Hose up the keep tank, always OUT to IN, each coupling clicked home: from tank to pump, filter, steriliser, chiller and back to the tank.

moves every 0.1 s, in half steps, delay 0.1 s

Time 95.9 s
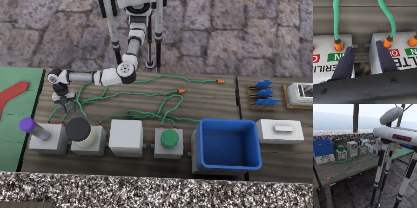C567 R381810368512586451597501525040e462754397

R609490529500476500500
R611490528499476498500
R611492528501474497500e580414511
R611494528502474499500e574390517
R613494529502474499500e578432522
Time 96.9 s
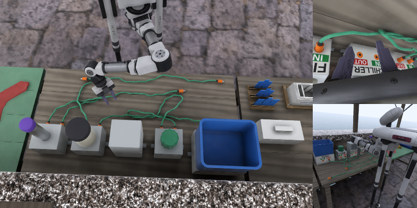C567 R439807383532586461577501564040e506735405

R609506529502474499500e582494547
R607508530500474500500e582496553
R607508530500476500500e583496561
R607510530502478499500e581498566
R607512530502476499500e577496572
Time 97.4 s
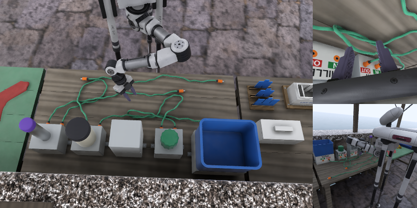C567 R468809390539587469561500579040e529733418

R607514530500476500500e574494580
R608516532500476500500e567498585
R608518532499476498500e561498585
R605518531499476498500e555498588
R604520533502478499500e553514593
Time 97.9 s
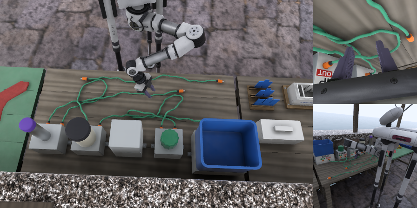C567 R496813398545586478543500591040e548733440

R604522538502478499500e552520600
R601524541500478500500e541512600
R594524550500478500500e532502599
R585524556500480500500e521500593
R568520550500484500500e511500575
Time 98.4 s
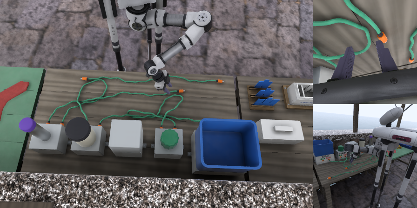C567 R523819409548587488524500597040e560735466

R547516537499488498500e510500556
R524508521e502500527
hold
hold
hold
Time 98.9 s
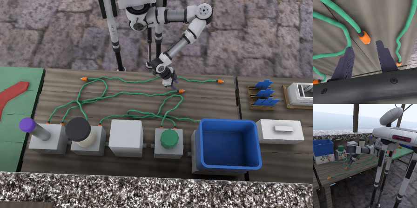C567 R531822416550586491517500599040e562735478

R506508498500492500494
R511518495500484500500
R515526494501480502500
R517526493500480500500
R517528495500480500500
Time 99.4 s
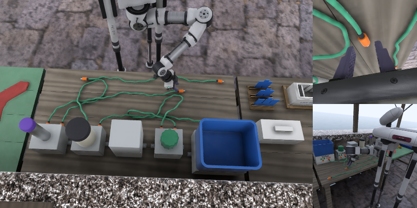C567 R533826415550587497505500600034e563739476

R517530495500480500500
R518530497500484500500e503518492
R517530500500492500500e500516494
R515528500500496500500e503512501
R513526501
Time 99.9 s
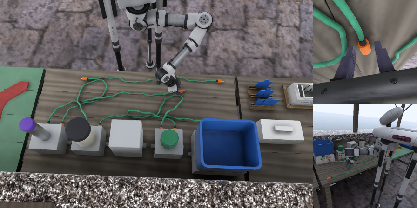C567 R538834414550587504492500600034e563744473

R509514501
R503506501
R503502501500500500466
hold
hold
hold
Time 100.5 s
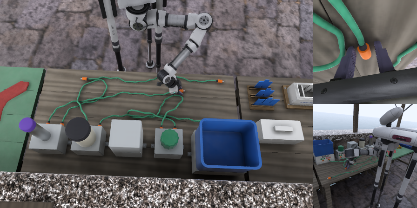C567 R539836414550587504492500600034e564746474

hold
hold
hold
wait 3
R501480502
R500456500500502500500
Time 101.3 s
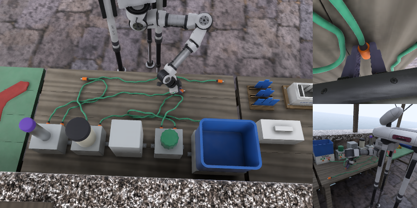C567 R540836414550587504492500600018e564746474

R494440490500504500500e495460504
R486438477500508500500e493460492
R475442450500520500500e491468471
R463446426500530500500e487476451
R454454413500534500500e483478438
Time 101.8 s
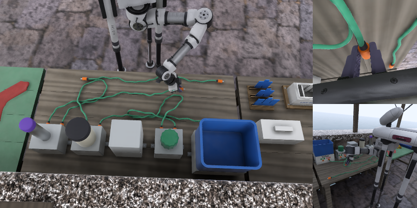C567 R537822409550587500499500600018e562738473

R450460415500536500500e482482440
R450466419500538500500e479482444
R450472425500540500500
R449476434500540500500
R450478441500538500500
